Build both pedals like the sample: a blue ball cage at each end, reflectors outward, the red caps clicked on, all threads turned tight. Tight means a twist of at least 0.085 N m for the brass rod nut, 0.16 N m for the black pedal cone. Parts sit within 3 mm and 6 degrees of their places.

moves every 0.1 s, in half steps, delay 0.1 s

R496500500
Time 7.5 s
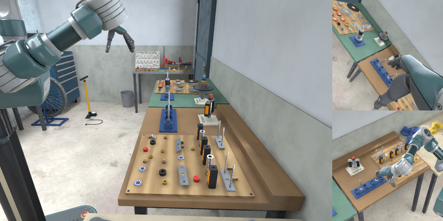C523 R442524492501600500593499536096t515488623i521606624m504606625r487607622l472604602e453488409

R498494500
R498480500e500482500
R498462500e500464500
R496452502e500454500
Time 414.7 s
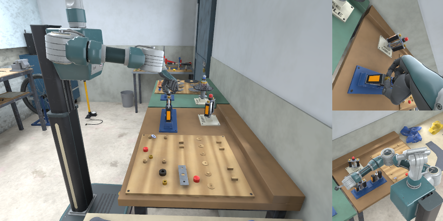C523 R504588510488594467592498462002t516534606i519558608m507545563r489543555l478542551e482531453

R496500495500508500500e500494504
R494500496500506500500
R494500496500506500500
R494500496500506500500
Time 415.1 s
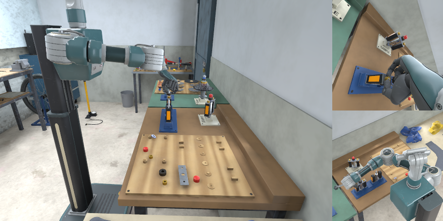C523 R504588510487594468590498457002t516534607i519558608m507545563r489543555l478542551e482530454

R494500496500508500500e499496503
R494500496500508500500e500490504
R494500496500506500500
R494500496500506500500
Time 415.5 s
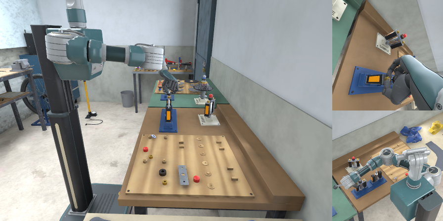C523 R504588510485594468588498453002t516534607i519558608m507545563r489543555l478542551e482529456

R494500496501506502500
R494500496501508502500e499496503
R494500496500512500500t507520488e499486507
R494500496500516500500
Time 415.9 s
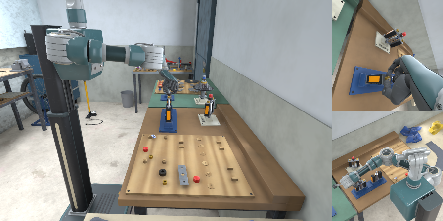C523 R504588510483594469587499450002t516534607i519558608m507545563r489543555l478542551e482529456

R494500496500518500500e497494508
R494500496500518500500e497490512
hold
hold
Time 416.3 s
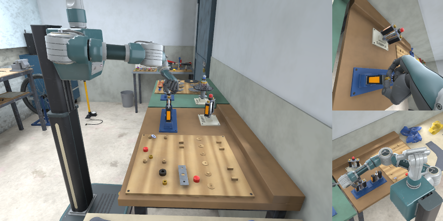C523 R504588510480594471580499441003t517534607i519558608m507545563r489543555l478542551e481526459

hold
R497498497
hold
hold
hold
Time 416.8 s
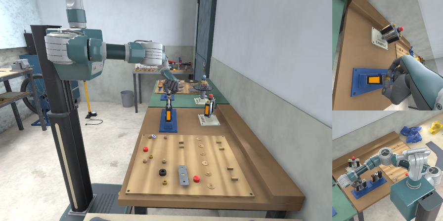C523 R504588510480594472580499439003t517534607i519558608m507545563r489543555l478542551e481526459

R497498499t507521487i503483489
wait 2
R497498497
hold
Rt502514492i503487492
R493500494t501504498i501496498
R490500493499504498500t500499500i500501500
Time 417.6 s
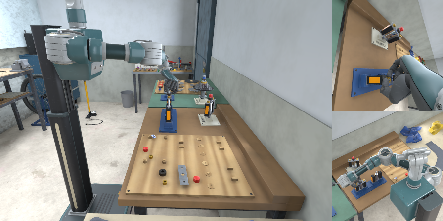C523 R504588511480594472580499439001t522535607i518558608m507545563r489543555l478542551e481526459

Rt500498500
Rt499497500i499502500
Rt500496501i500503500
Ri500503500
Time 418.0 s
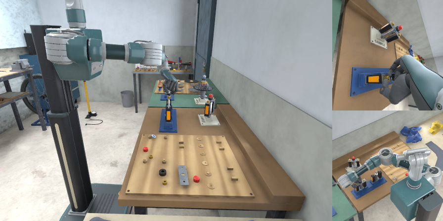C523 R503588510480594472579498438005t522533607i518560608m507545563r489543555l478542551e481526459

hold
Rt500498501
hold
Rt500498500
hold
Ri500499500
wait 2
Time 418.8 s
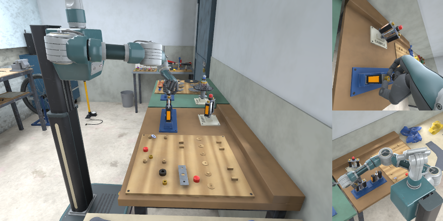C523 R503588510480594472579498438008t522530607i518562608m507545563r489543555l478542551e481526459

hold
Rt500500501
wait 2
R497500497500484500500
R497500497501464502500t500501500e508508474
R497500497501430502500e513522448
R497500499500400500500e515538423
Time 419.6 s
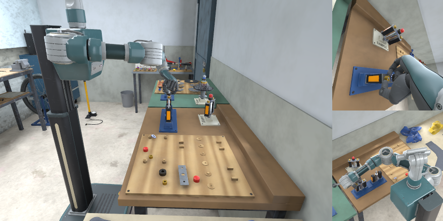C523 R503588510483594470585499448008t522531607i518562608m507545563r489543555l478542551e482526457

R497500499502384499500t500499500e512548402
R497498497502390499500e506548398
R498498496499430498500
R497498499499472498500t499500500i500501500m500499503r500498502l500499502
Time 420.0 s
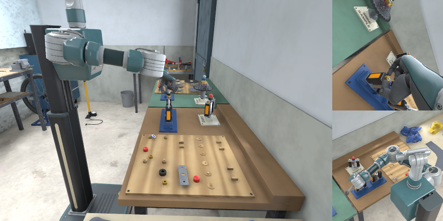C523 R504588509507594466598500520007t522531607i518562608m507545563r489543555l478542551e484535439

Rt498501500m500499505r500498504l501499504
Rm500500506l500499503
Rt498500500m500500506r500499506l501498503
R500500500t498500500m500500506l501498503
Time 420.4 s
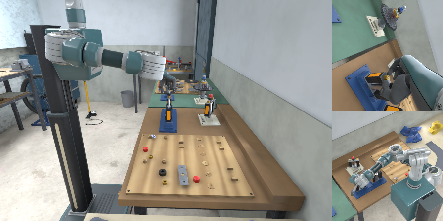C523 R504588509512593466595499532007t520531607i518562608m507544567r490541559l478540554e484535435

Rr500499505l501499503
R501502502m500500503r500500502
R499502503501500502500t499500500r500500502l501500502
hold
